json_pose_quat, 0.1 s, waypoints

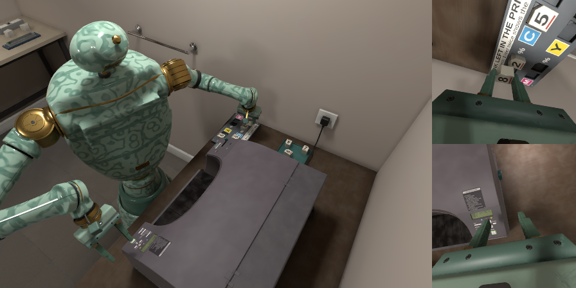R 460 -195 270, 49 19 -85, 36 -93 0, 60. L 123 600 77, -13 27 -96, -89 -46 -1, 33. Base. Camera 877 -134 1041, -56 38 -74, 58 81 -2
{"right": {"position": [0.460, -0.195, 0.270], "rotation": [0.052, -0.945, -0.176, -0.270], "gripper": 0.060}, "left": {"position": [0.123, 0.600, 0.077], "rotation": [0.081, -0.845, 0.514, 0.125], "gripper": 0.033}, "base": [0.000, 0.000, 0.000]}

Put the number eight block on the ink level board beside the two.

{"left": {"position": [0.099, 0.609, 0.061], "rotation": [0.091, -0.816, 0.557, 0.126], "gripper": 0.000}, "base": [0.001, 0.000, -0.001]}
